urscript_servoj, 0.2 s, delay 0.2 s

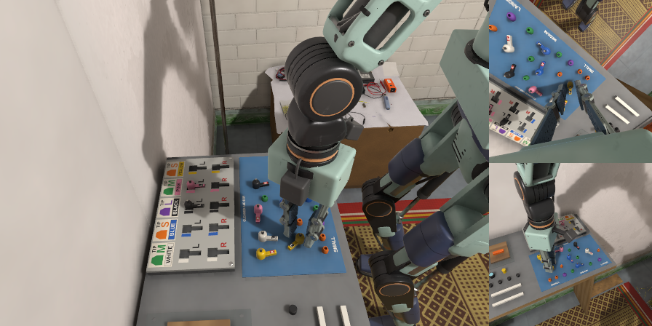R joints -60 41 -25 111 29 34 133, 383 293 37, 0 0 -100, -89 45 0, 24. Torso joints 408. Base. Camera 416 611 514, 11 -69 -72, -99 -13 -4
servoj([-1.0399, 0.7237, -0.4303, 1.9319, 0.5105, 0.5987, 2.3164])
rq_move(211)
set_torso([0.408])
set_base([0.000, 0.000, 0.0000])

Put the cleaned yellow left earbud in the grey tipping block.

servoj([-1.0324, 0.7357, -0.4209, 1.9318, 0.5188, 0.5849, 2.3093])
